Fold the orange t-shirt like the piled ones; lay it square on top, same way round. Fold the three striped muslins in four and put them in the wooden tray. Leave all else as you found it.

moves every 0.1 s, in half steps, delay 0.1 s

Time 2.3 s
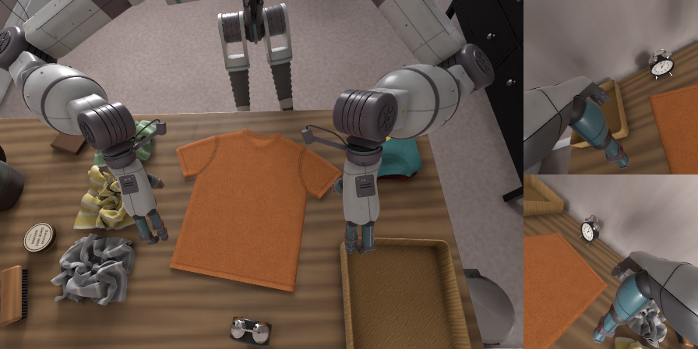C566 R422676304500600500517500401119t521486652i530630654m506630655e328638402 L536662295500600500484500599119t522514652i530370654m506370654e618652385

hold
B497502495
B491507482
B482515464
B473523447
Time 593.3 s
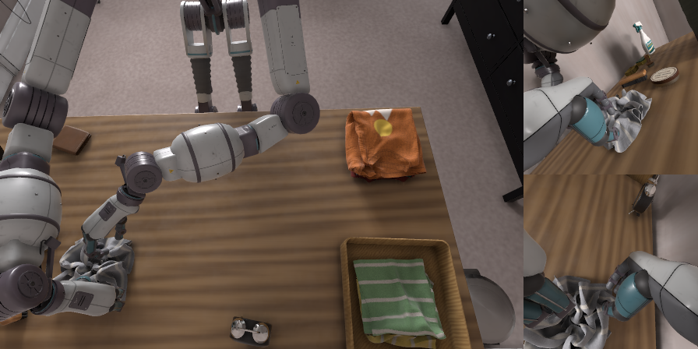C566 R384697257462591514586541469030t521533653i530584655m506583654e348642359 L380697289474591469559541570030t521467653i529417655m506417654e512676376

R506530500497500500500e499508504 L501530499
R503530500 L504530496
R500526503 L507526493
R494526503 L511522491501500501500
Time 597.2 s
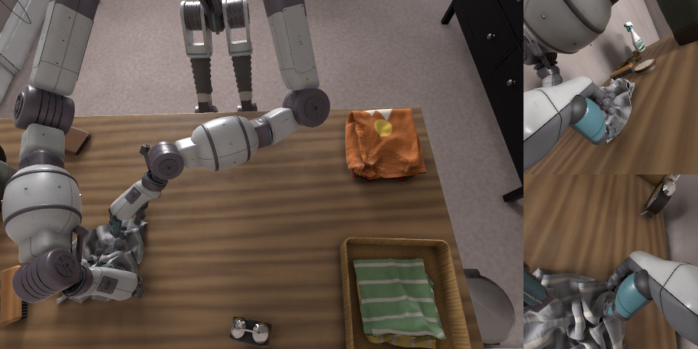C566 R391708265463592512587539470028t521533653i529580654m506582654e344652365 L388708305474592470561540569021t521458651i529417655m506417654e522685388

R520512514 L518524539t501524504
R520512514501498499500i501509502m500503501 L522524538503502497500t501527504
R521512512 L520526539t501529504
R520512511i501510501 L522526541506502497500t501531504
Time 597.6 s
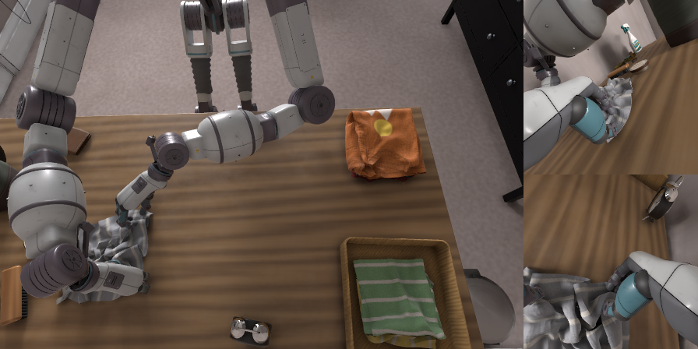C566 R395708267465593512588537471028t521533653i529580655m506583654e344653366 L391708312474592471562539568020t522457651i529417655m506417654e526687392

R523514511500498500500 L522528541t501532504
R523514511i501511501 L523528542t501534504
R523514511m499503501 L523528542503500497500t500536503
R523512511503498500500 L526528542504502496500t500538503
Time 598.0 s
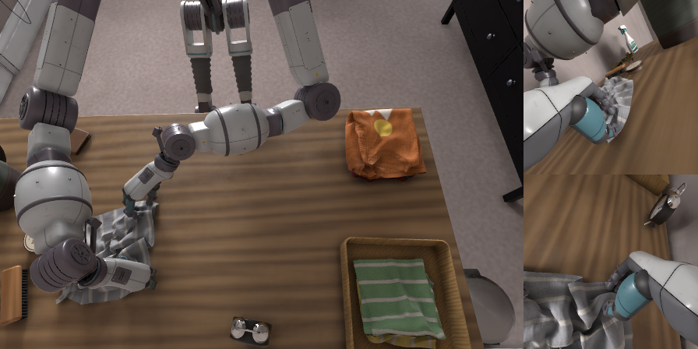C566 R399708269465593511589536472029t521533653i530581654m506583654e344655367 L395708320474592472563538568021t522458651i529417655m506417654e531688396

R526514511i500510502 L526530539t500539503
R526514511501498499500i500510502m500503501 L527530541t500539502
R527514510 L527530541504500496500t500540502
R527514510500498500500i501510503 L529530539t500541502
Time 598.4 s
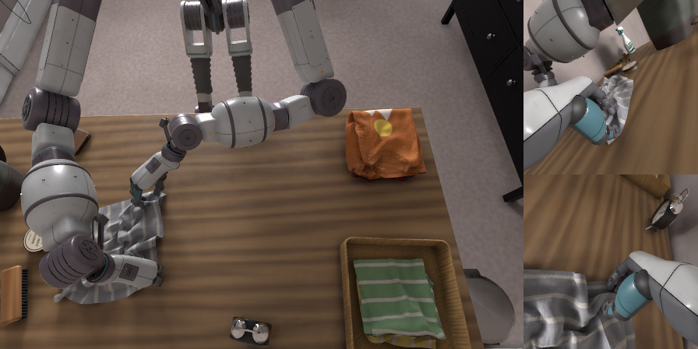C566 R404708271466593511589535472030t521533653i530583654m505583654e345656367 L400708328475593473564537568024t522461652i529417655m506417654e536689400

R528516508 L529530536504502496500t500541501
R528516508 L533532535t501540501
R531516508503498500500m501502500 L533530535t500526502i500501500
R531516508i500512502 L536530532503500497500t500504501i500504499m500502500
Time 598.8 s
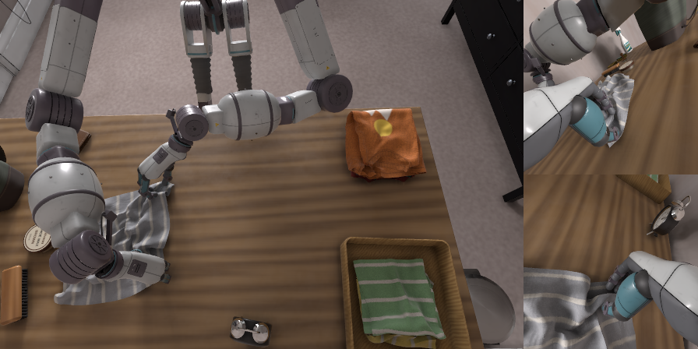C566 R408708273467594510590535473030t521533653i530582655m505584655e347657367 L404707334476594474565535568028t522466652i529417655m506417654e542689404

R531516505500498500500 L534530528503502497500t500494499i500508498m500504499
R531516505500498500500i500513502 L536524526503502497500t500491498i500510497m500505498
R535516507m500501501 L536516524503502497500t499500501i500506499m500503499
R538516507500498500500 L537512522t499507503i500501500
